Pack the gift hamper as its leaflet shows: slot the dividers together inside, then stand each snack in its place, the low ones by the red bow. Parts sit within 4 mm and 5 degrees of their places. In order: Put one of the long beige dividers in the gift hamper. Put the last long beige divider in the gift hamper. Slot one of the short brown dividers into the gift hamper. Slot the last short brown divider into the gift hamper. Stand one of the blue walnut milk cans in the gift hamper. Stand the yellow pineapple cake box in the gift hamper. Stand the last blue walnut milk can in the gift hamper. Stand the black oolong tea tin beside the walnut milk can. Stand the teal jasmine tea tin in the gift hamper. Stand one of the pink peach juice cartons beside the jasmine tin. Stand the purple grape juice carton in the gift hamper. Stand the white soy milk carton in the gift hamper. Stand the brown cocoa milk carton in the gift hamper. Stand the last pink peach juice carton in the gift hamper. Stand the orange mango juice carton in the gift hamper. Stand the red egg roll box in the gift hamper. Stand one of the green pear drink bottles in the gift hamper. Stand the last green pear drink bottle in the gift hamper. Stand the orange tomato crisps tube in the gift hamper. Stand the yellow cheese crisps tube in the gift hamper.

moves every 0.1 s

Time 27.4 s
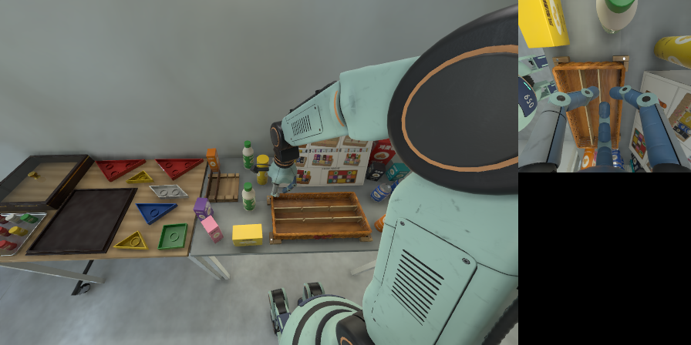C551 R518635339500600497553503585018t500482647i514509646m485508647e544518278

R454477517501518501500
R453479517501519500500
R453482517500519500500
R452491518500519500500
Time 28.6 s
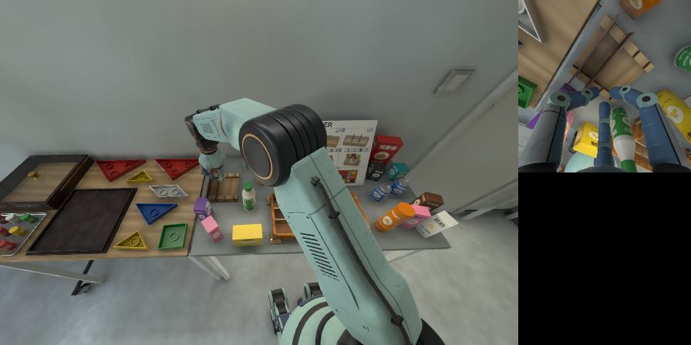C551 R457645360500600498598500518018t500482647i514509646m485508647e511547301

R462528515502515501500
R473524511501511501500
R485519506501506501500
R494511503
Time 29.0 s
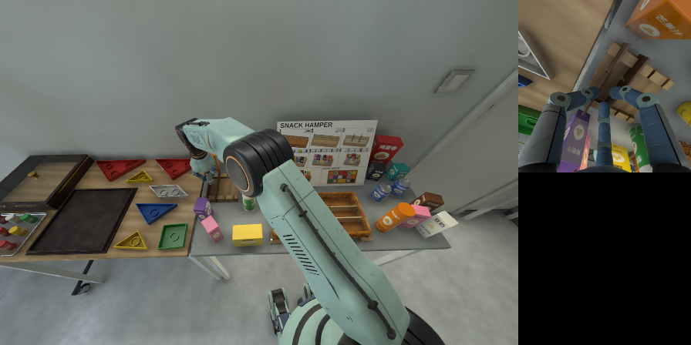C551 R447655364500600499600500503018t500482647i514509646m485508647e502562305

R498505501
R500502500500500500500
hold
hold
hold
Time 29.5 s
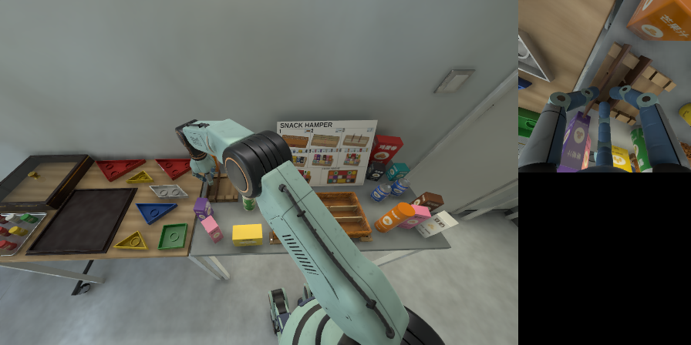C551 R446655364500600499600500503018t500482647i514509646m485508647e502563305

R500506500
R500513500
R500515499
R500512499
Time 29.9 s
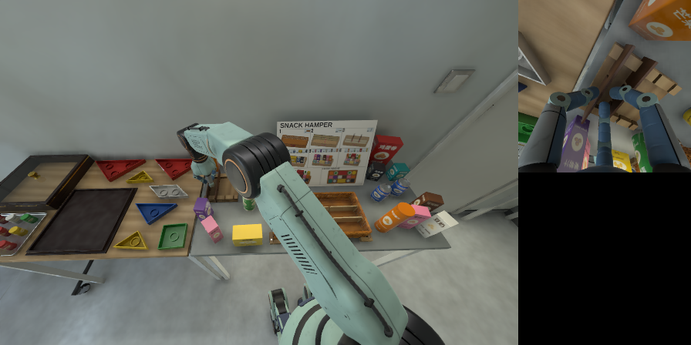C551 R446660364500600499600500503018t500482647i514509646m485508647e501565306

R500507500
R500502500
hold
hold
Rt500505500i497498500m504498500
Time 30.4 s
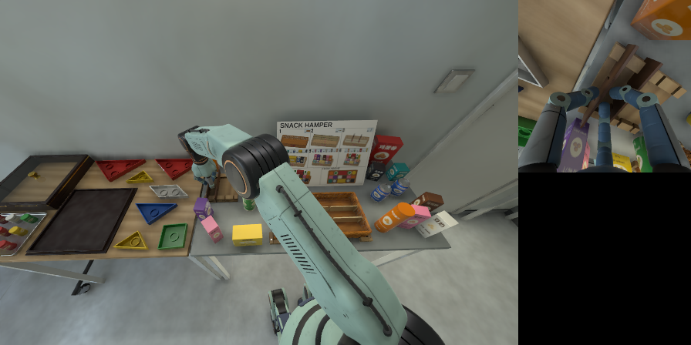C551 R446661364500600499600500503018t500482647i514509646m485508647e501566306

hold
Rt500505500i497498500m505498500
Rt500505500i496498500m505498500
Rt500505500i497498500m504497500
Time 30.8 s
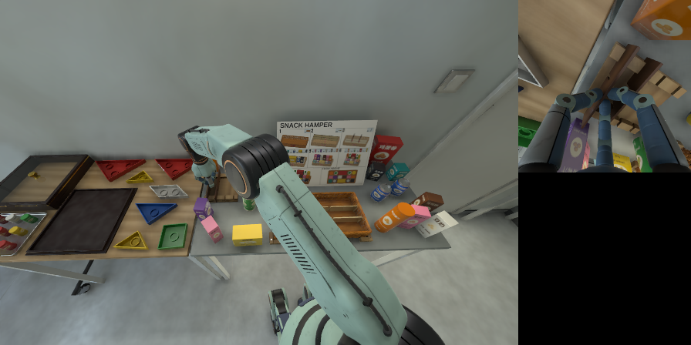C551 R446661364500600499600500503008t500488647i511507646m490506647e501566306

Rt500501500i496497500m505497500
Ri496497500m500499499
Ri496497500
Ri495497500
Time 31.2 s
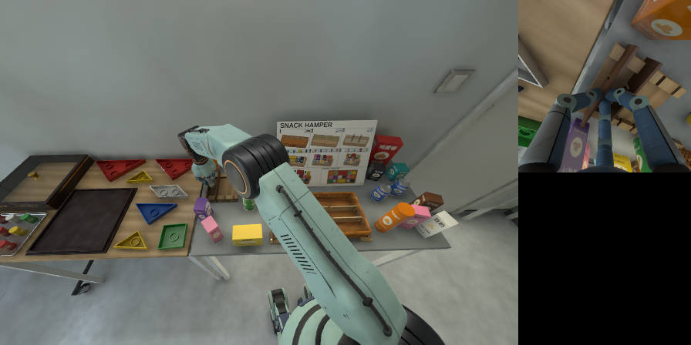C551 R446661364500600499600500503005t500488647i507505647m491506646e501565306

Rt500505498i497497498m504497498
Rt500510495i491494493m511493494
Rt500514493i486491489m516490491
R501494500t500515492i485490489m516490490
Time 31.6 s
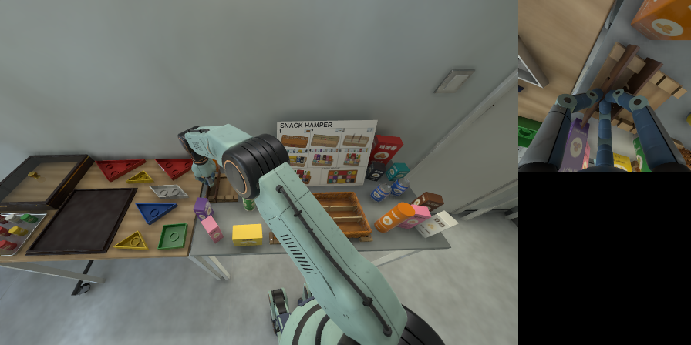C551 R446661364500600499600500503001t500489647i506504646m494504645e501566306

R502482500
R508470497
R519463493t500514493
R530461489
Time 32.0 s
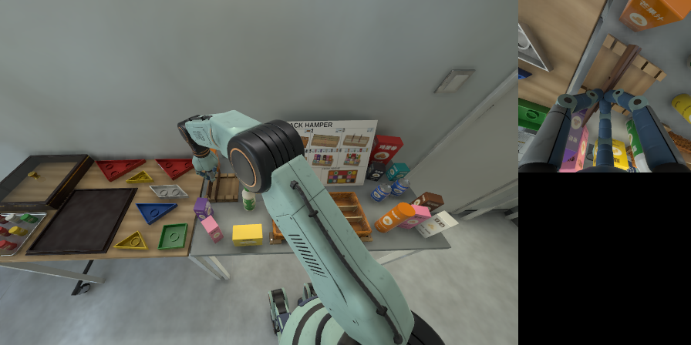C551 R452648362500600500600500503000t500489647i506504646m495504645e505556303

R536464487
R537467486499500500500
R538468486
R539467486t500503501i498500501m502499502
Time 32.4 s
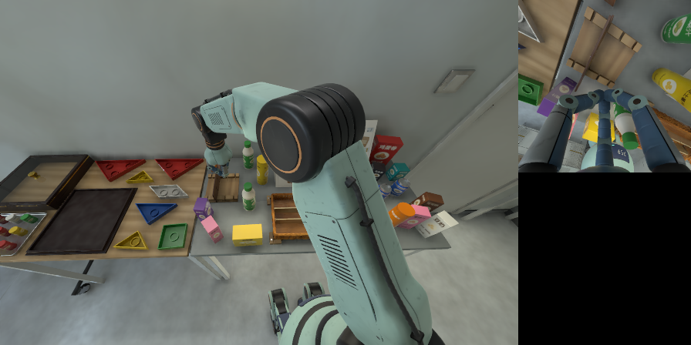C551 R469633356499600500600501503000t500492646i506503646m495503645e518537296

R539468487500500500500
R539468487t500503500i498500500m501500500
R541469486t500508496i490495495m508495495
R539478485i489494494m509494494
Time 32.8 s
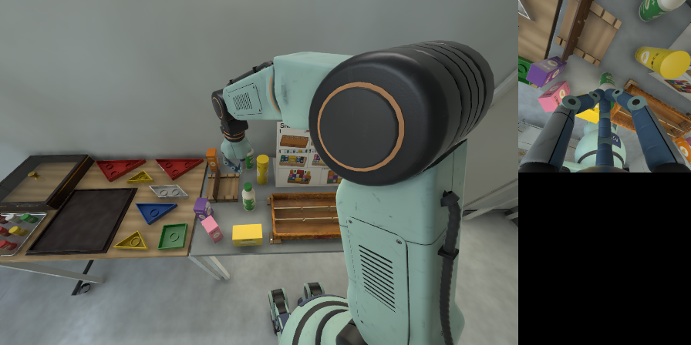C551 R486620350498600500600502503000t500493647i506504648m494504647e531524286

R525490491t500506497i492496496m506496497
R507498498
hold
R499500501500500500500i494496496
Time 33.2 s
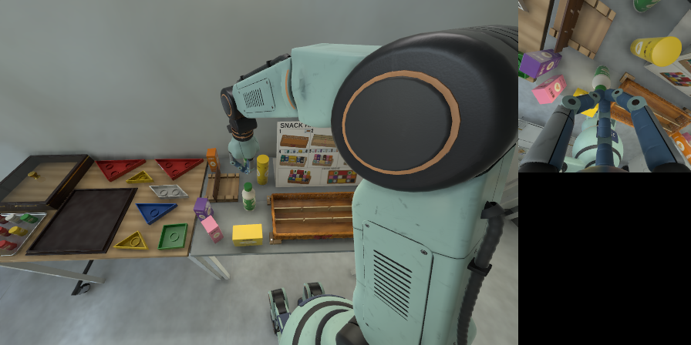C551 R490618348498600500600502503000t500493647i506504648m494504647e535521282

R492501503t500502498i496498497m503498497
R480504507t500496499i503501499m496501499
R468515513500499499500t500491499i508505499m491504499
R462527516t500491500i509505500m491505500
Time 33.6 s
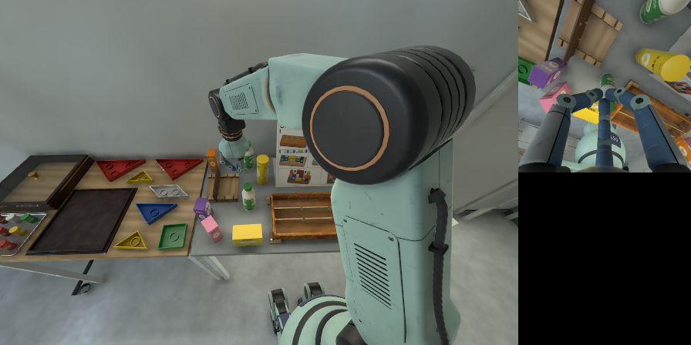C551 R480623353499600500600501504009t500487646i510506646m489505646e529525287

R459534516i507504500
R458534516500500500500
R460533516500499500500i501501500m499501500
R461533515500499500500
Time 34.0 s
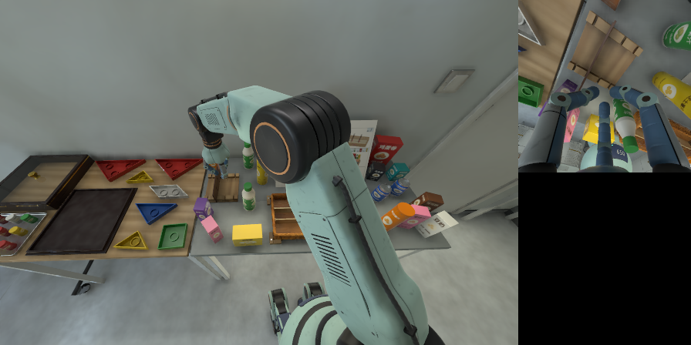C551 R462637359500600499600500505019t500482647i515509647m485509647e515541298

R472528511
R484522506
R493512503
R497505501
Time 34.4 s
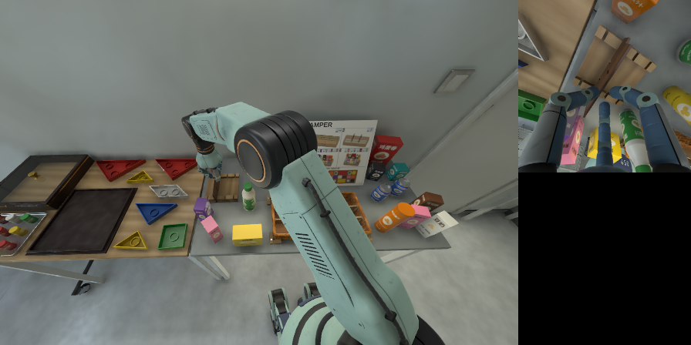C551 R456645362500600499600500505019t500482647i515509647m485509646e508551302

hold
hold
hold
R500507500
R500513500
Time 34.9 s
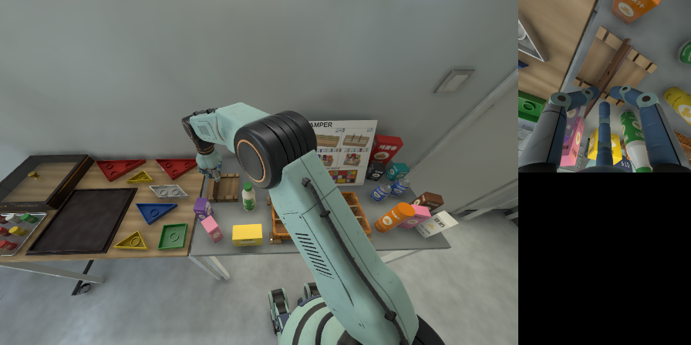C551 R455646362500600499600500505019t500482647i515509647m485509646e508551302

R500514500
R500511499
R501507499
hold
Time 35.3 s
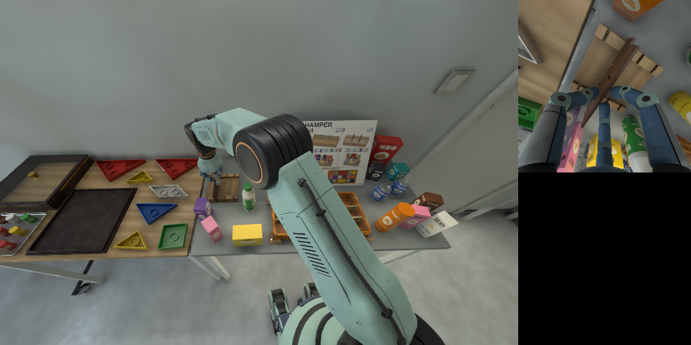C551 R456651362500600499600500505019t500482647i515509647m485509646e508553303

R500500500
hold
Rt500506499i496498500m504498500
hold
Rt500506500i496497500m504498500
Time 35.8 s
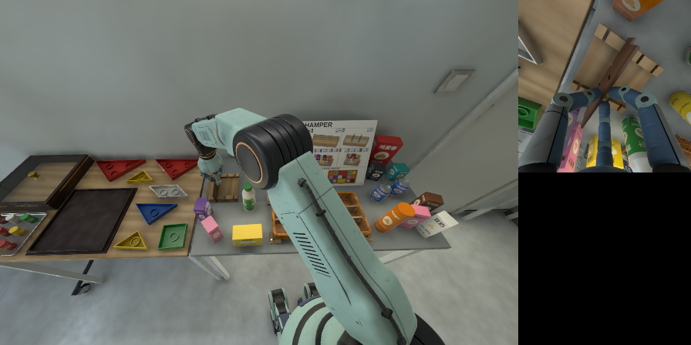C551 R456651362500600499600500505013t500486646i513508647m487507647e508553303

Rt500504500i495497500m504498500
Rt500504500m504497500
Rt500499500i495497500m505497500
Ri495496499m501499499
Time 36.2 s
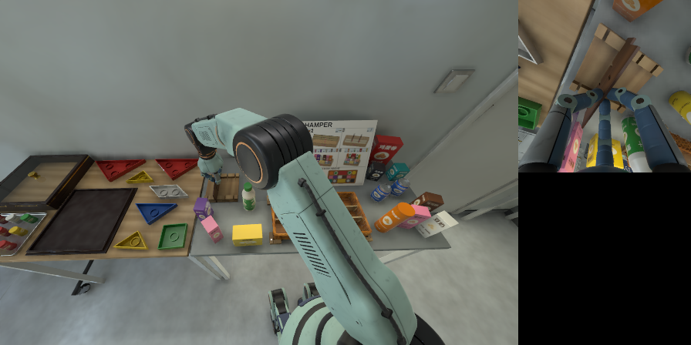C551 R456651362500600499600500505006t500489647i509506648m491506647e508553303

Ri494496499
Rt500508497i495496497m505496497
Rt500514494i491494493m512493493
R500498500t500517492i487491490m517490490
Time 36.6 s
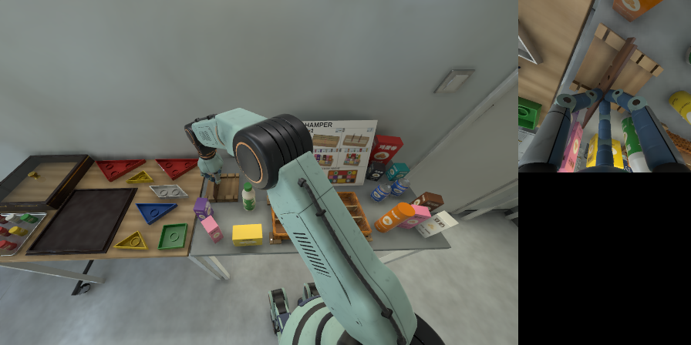C551 R456651362500600499600500505002t500489647i506504647m493505646e508553303

R501488500t500515492i487490490m515490490
R504477499
R516470494t500513493m514490490
R528466490
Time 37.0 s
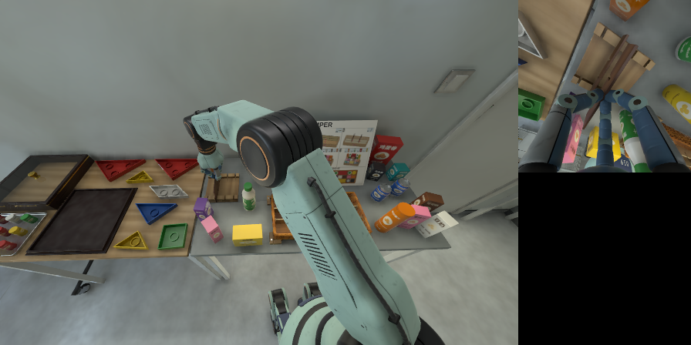C551 R459643360500600499600500505001t500490647i506505646m494505645e511547300

R535465487
R537468486500500500500
R537469486
R538468486
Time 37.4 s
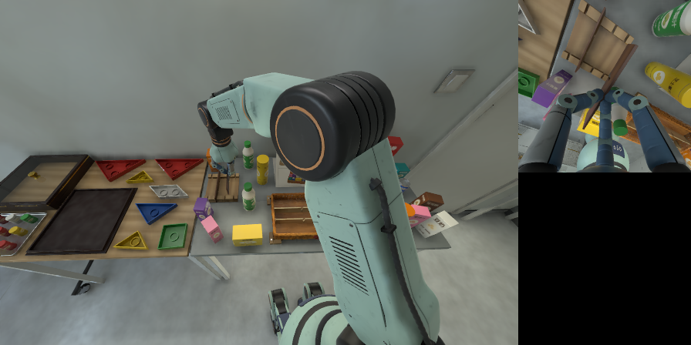C551 R475628355499600500600501505001t500490647i506504646m494505645e523531292

R539470486
R540475485499500500500
R544487484
R547500483
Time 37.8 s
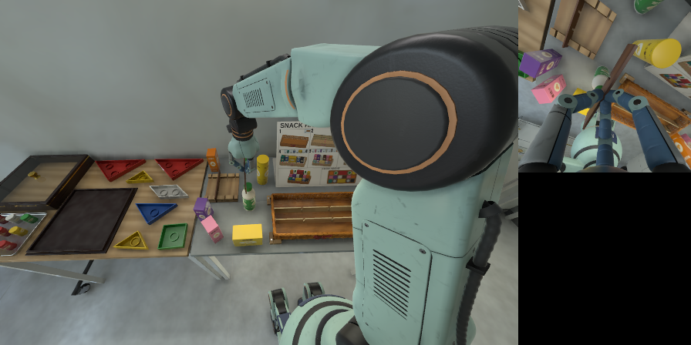C551 R493618348498600500600502505001t500490647i506504646m494505645e536521281

R545511484i488489490
R543518484
R543520484500501500500
R544520484
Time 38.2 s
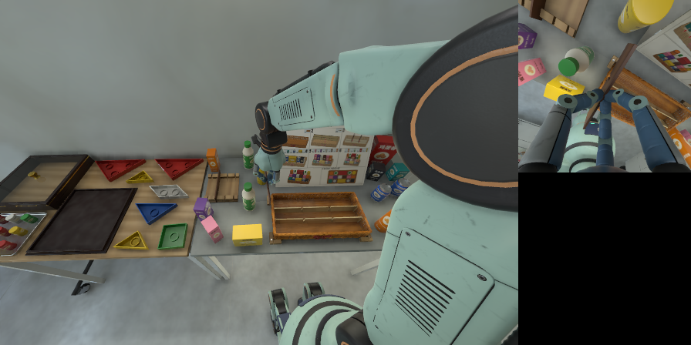C551 R513625341498600500600502504000t500490647i506504646m495505645e544516275

R544521484
R543521484i485491490
R543521484
R543522484499500500500
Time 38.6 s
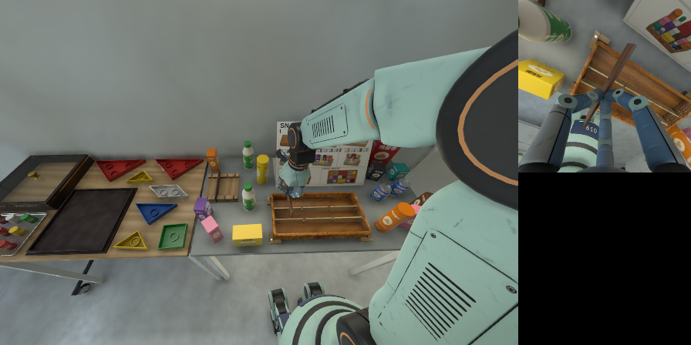C551 R532635334497600500600503504000t500490647i506504646m495505645e549514272

R540521485
R536521486
R523520491
R510517496
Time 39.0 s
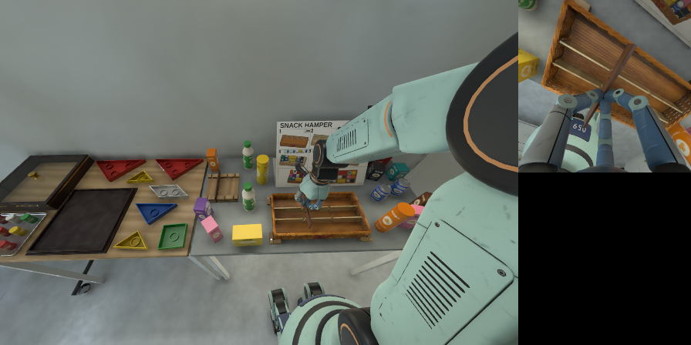C551 R547644328497600499600503504000t500490647i506504646m495505645e552515274

R503510499
R501504500
hold
hold
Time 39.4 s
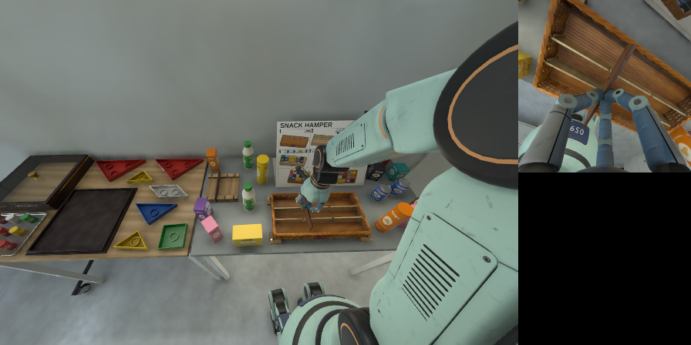C551 R548647328497600499600503504000t500490647i506504646m495505645e552516276

hold
R500502501500503501500
R499503501500505502500
R499503500500504502500
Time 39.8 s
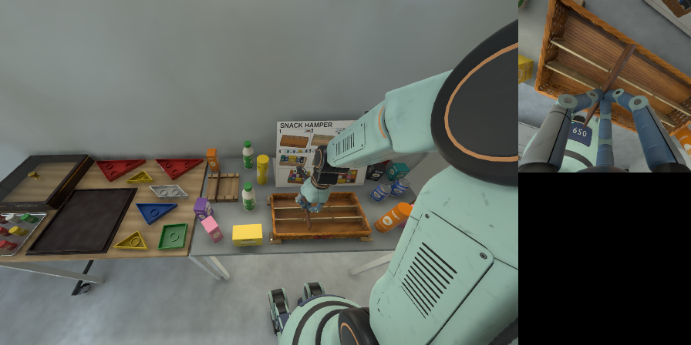C551 R547648328495600499600504499000t500490647i506504646m495505645e552516277

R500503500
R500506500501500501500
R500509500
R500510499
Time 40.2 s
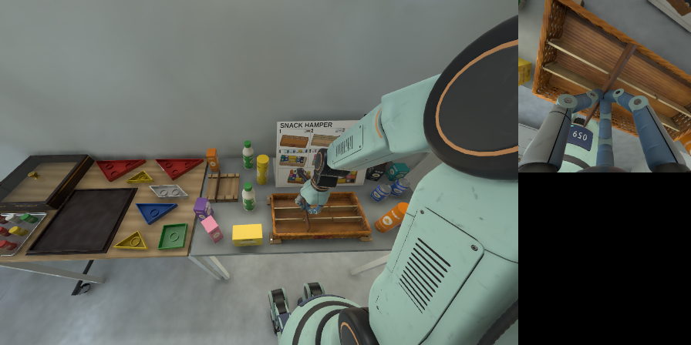C551 R547651328494600500600506499000t500490647i506504646m495505645e552517279

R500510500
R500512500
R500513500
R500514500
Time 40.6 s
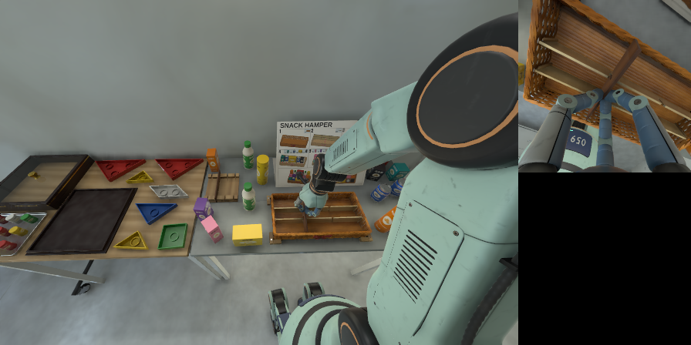C551 R547656328494600500600506499000t500490647i506504646m495505645e552519283

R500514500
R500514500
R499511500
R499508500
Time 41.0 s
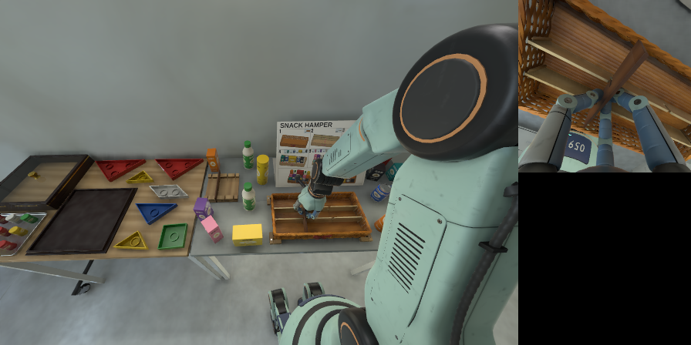C551 R547660328494600500600506499000t500490647i506504646m495505645e551522287

R500506501
R500504501
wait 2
Rt500510495i489493493m510493494
Rt500504498i496497498m504497498
Rt500499500i501500500m499500500
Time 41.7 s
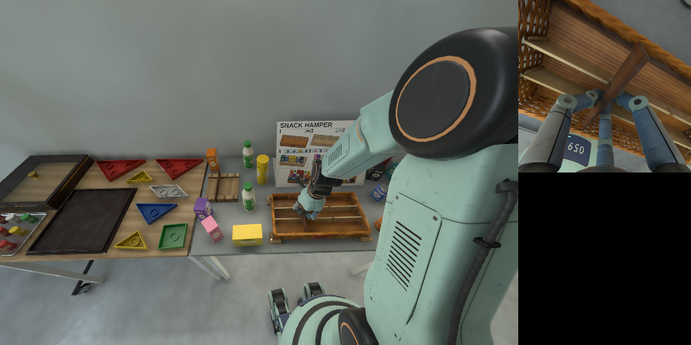C551 R547661328494600500600506499001t500489647i506505646m495505646e551522288

Rt500497500i503501500m497501500
Rt500495500i504502500m496502500
Rt500495499i505503499m495502500
Rt500497500i506503500m493502501
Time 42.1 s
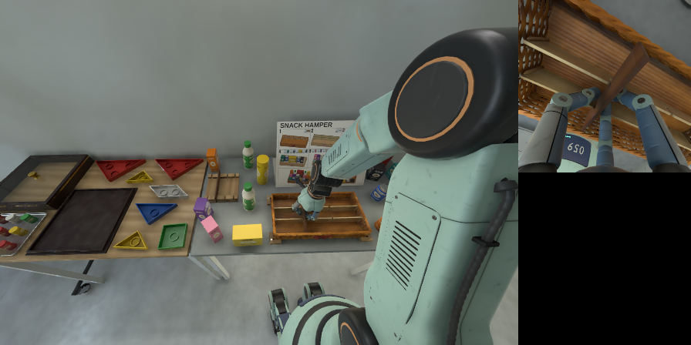C551 R547662328494600500600506499009t500484646i509506645m492507645e551522289

Rt500499500i506503501m493502502
R500499500t500501500i506502502m492502502
R500494499502500500500i507502502m492502502
R500490498506500499500i506502502m492502502
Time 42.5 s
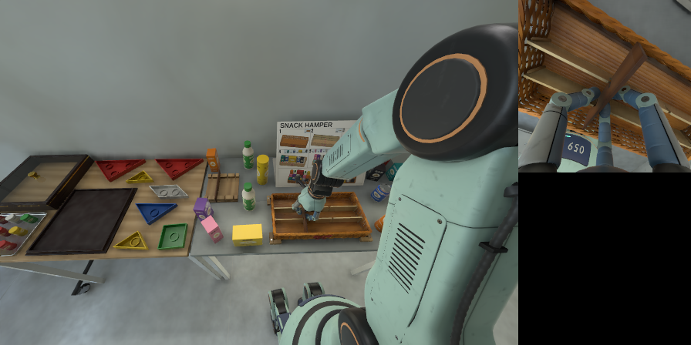C551 R547660328495600502600505499017t500484647i515508646m485508646e551521287

R500489497511499497500i502500501m495501502
R501491496514498496500i498499500m501500500
R501494497513498497500m503499500
R501495498511499498500m504499499
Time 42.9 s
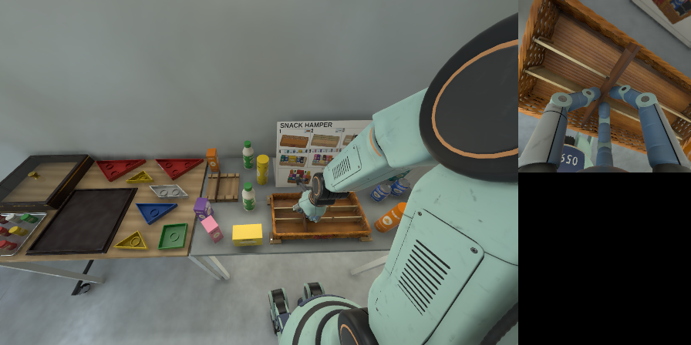C551 R548656327499598521600501502017t500484647i514508647m485508647e551517279

R500496499507499499500
R499499499503500499500
R499500499501500499500
hold
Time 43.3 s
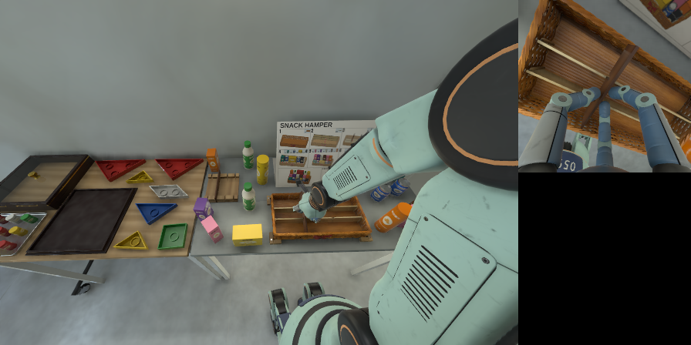C551 R548656327499597526600500502016t500484647i514508647m486508646e551516276

hold
R500500500500500500500t500502500i498499500m502499500
Rt500505500i496498500m504498500
Ri496498500m504498500
Rt500505500i495498500m504497500
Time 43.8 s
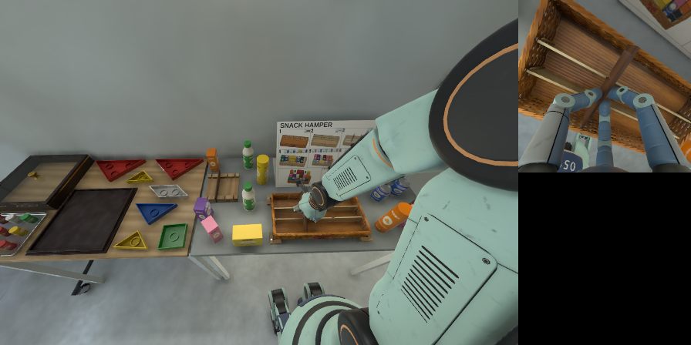C551 R548656327499597526600500502009t500488647i511506647m489507647e551516276

Rt500501500i495497500m504497500
Ri500499500m505497500
Rt500499499i501500499m505497499
Rt500502499i498498499m502498499
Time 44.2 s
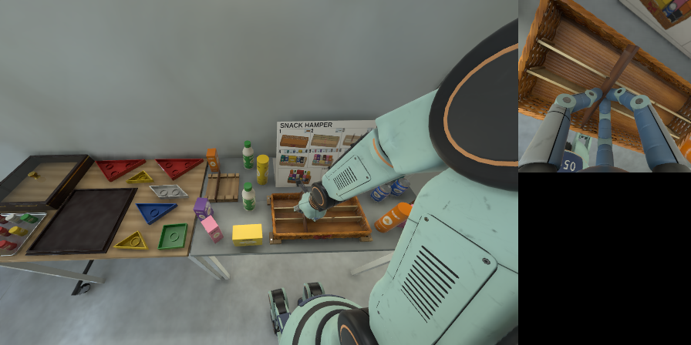C551 R548656327499597526600500502005t500487647i509506647m493505647e551516276

Rt500508497i491494496m507495495
Rt500513494i485491491m512492491
Rt500515492i483490489m515490489
R502497501496500500500
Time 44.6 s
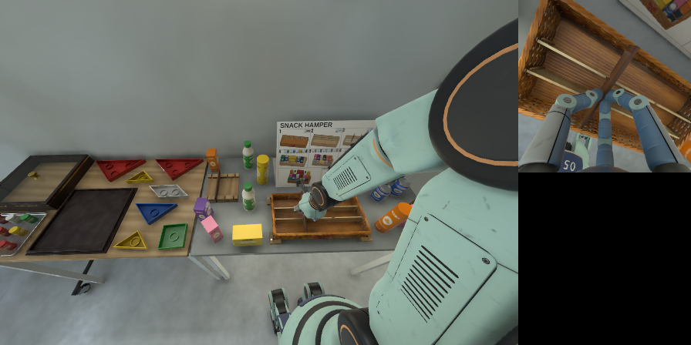C551 R548656327499597526600500502001t500489647i506504646m494504646e551516276

R501492502492500501500
R499488502489500502500t500513493
R499487503488500501500
R500487503488499501500
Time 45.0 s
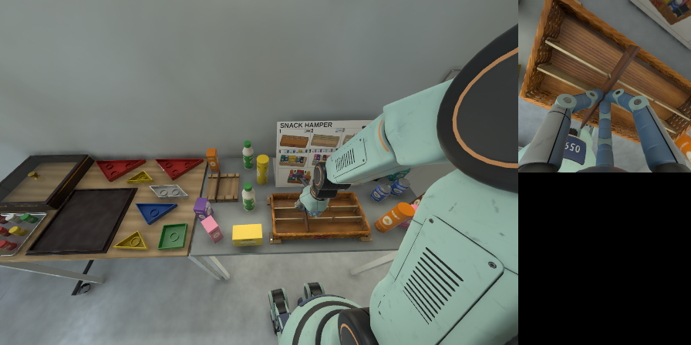C551 R547651327498599511600502502000t500489646i506504646m494504646e551515275

R501489503489499501500
R501492502492500501500
R500496501
R500499500498500500500
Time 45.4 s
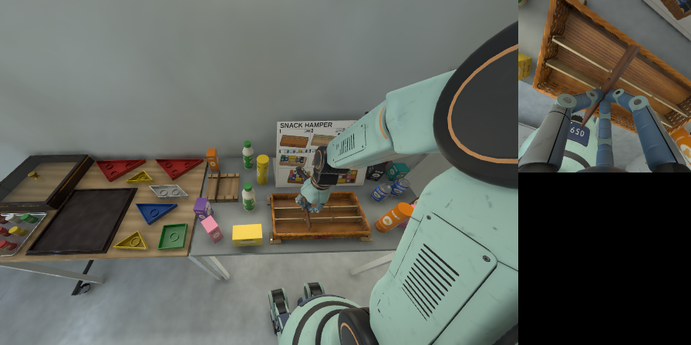C551 R548647328496600500600504503000t500489646i506504646m494504646e552516276

R500500500
hold
hold
hold
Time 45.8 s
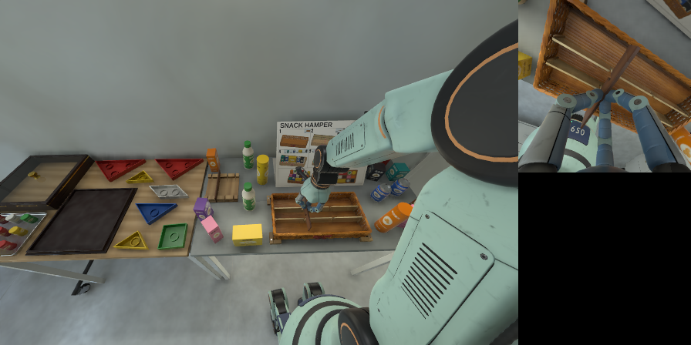C551 R548648328497600499600503503000t500489646i506504646m494504646e552516277

R500502500502500500500
R500504500504499500500
R500506500504499500500
R500507499
